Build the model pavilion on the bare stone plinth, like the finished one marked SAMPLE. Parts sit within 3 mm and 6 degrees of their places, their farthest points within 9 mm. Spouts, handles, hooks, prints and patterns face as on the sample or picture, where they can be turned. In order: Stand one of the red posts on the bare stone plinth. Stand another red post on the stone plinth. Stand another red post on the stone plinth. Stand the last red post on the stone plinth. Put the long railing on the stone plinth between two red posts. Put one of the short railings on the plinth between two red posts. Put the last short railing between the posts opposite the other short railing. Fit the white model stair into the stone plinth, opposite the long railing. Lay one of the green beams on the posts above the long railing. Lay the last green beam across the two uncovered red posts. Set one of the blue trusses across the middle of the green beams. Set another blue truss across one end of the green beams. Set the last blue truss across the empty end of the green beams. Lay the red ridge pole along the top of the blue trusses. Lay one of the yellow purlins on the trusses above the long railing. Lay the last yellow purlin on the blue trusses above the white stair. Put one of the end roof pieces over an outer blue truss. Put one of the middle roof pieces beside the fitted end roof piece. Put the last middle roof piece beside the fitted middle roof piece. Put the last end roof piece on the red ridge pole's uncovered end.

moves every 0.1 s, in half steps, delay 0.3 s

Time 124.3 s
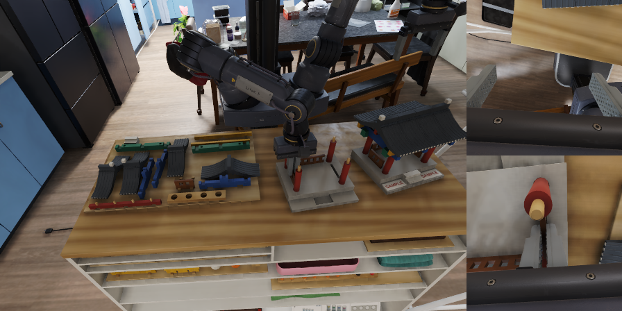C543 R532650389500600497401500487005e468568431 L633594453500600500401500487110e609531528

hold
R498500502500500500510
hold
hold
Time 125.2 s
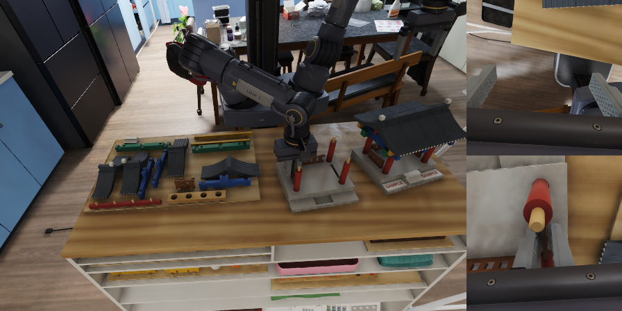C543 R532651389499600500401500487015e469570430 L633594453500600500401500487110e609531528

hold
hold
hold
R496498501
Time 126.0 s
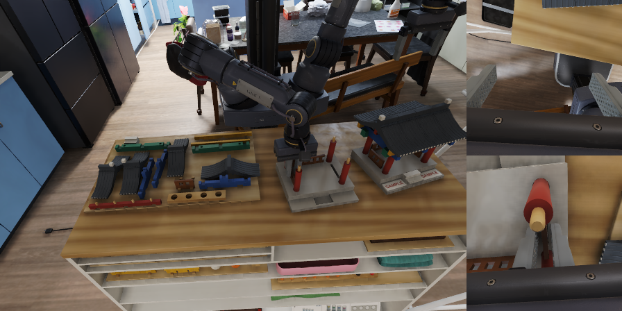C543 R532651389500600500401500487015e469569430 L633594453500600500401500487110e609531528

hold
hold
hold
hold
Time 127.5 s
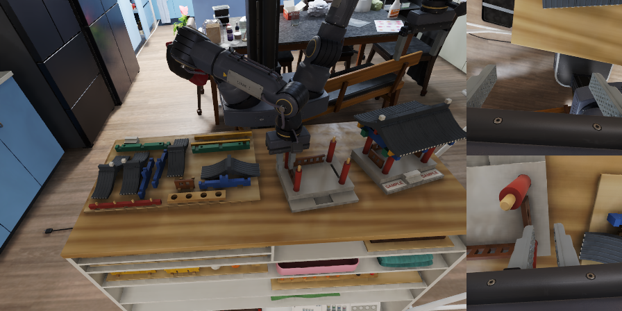C543 R524643389499600500401499484022e463565434 L633594453500600500401500487110e609531527

R436500501500462500500
R438498501500464500500
R438498503500462500500e457506520
R438500503500462500500e459508520
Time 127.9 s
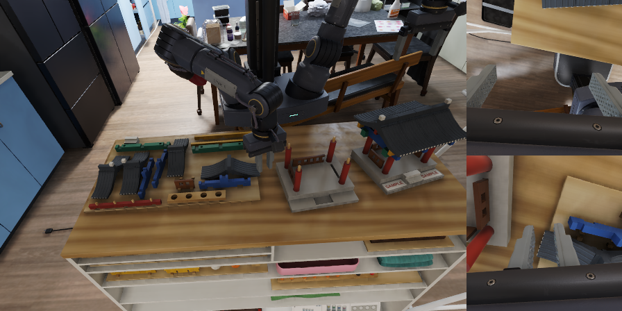C543 R509643389500600500408500460022e451564438 L633594453500600500401500487110e609531527

R438500501500464500500e463506521
R438500501500462502500e465504521
R440500502500462502500
R438500501500462500500
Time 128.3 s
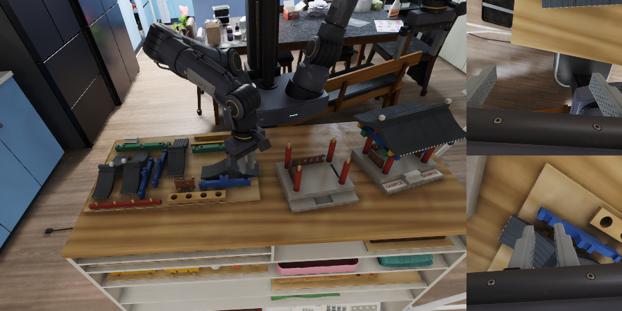C543 R496643389500600500423500437022e442565443 L633594453500600500401500487110e609531527

R438498501500464500500
R438498501500464500500
R438500501500462500500
R438500501500462500500e469514520
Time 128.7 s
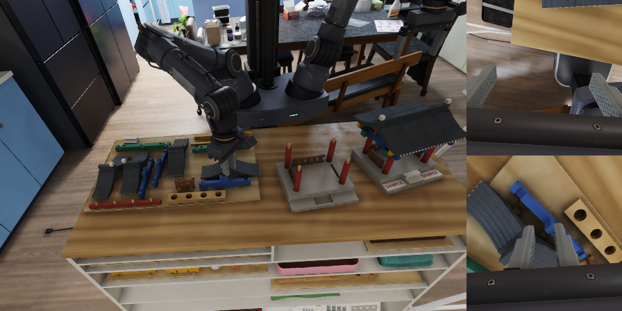C543 R483643389500600500443500418022e435566448 L633594453500600500401500487110e609531527

R436500501500462500500
R438500501500462500500
R436498501500464502500
R434498502500466502500
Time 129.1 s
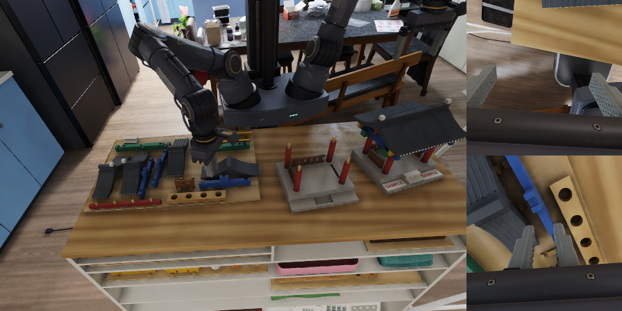C543 R470643389500600500468500405022e428567453 L633594453500600500401500487110e609531527

R438500503500474500500
R447500501500482500500e480512516
R463498500
R479500502
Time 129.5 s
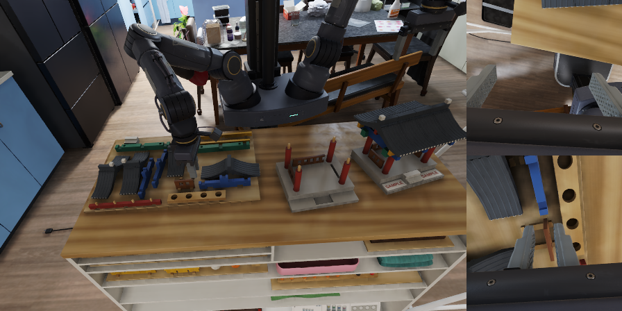C543 R456644389500600500494500400022e423568458 L633594453500600500401500487110e609531527

R491498502
hold
hold
hold
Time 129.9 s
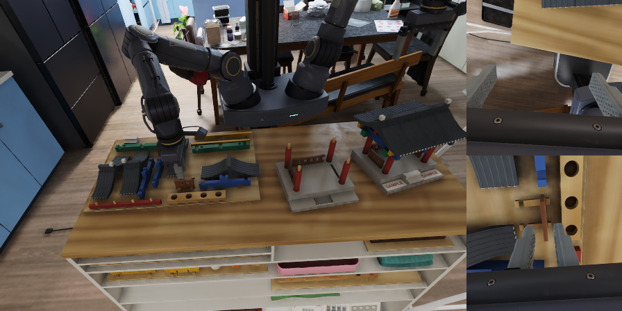C543 R448644389500600500502500400022e420570461 L632594453500600500401500487110e609531527

hold
hold
R502498502
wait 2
R502514502
R502528502
R502540502
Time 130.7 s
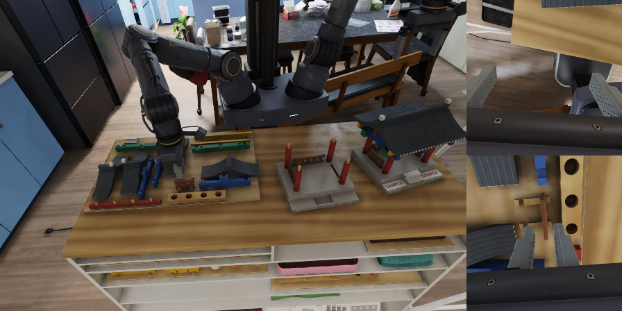C543 R447644389500600500501500400022e420570461 L633594453500600500401500487110e609531527

R502542502
R502532502
R500518502
R500506502
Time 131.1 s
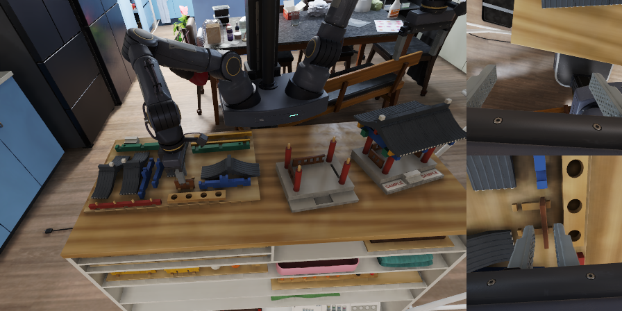C543 R448650389500600500501500400022e420572460 L633594453500600500401500487110e609531527

R500502502
hold
R500498502500500500478
hold
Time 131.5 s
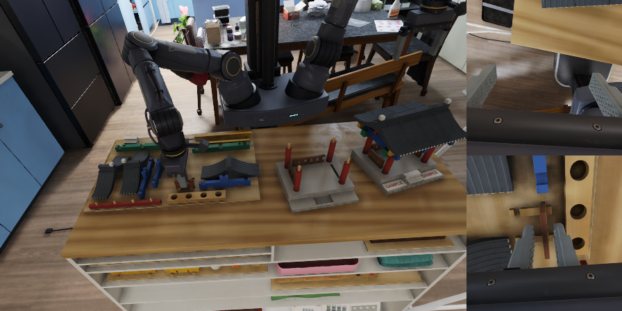C543 R448654389500600500501500400022e419574459 L633594453500600500401500487110e609531527

hold
hold
hold
hold
hold
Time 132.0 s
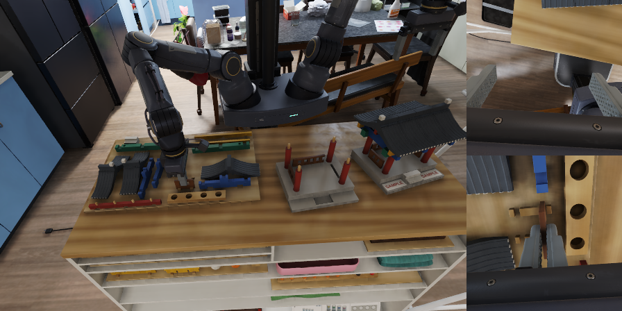C543 R448654389500600500501500400005e419574459 L633594453500600500401500487110e609531527

hold
R502488502
R502478502
R504466501e501492504
R508458502
R528448504
R556438504500502500500
